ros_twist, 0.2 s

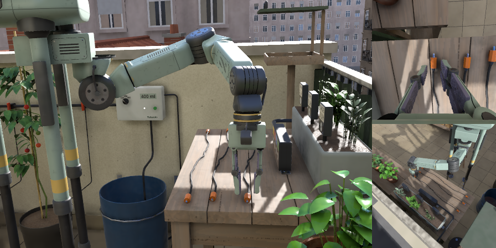R 580 -397 34, -4 -12 -99, -94 35 -1, 30. Base. Camera 315 -1188 401, 15 96 -25, 99 -17 -4

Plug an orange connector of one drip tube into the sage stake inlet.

twist: {linear: {x: -0.003, y: -0.009, z: -0.039}, angular: {x: 0.07, y: -0.01, z: -0.04}}
gripper: {position: 0.000}
cmd_vel: {linear: {x: 0.000, y: 0.000}, angular: {z: 0.00}}
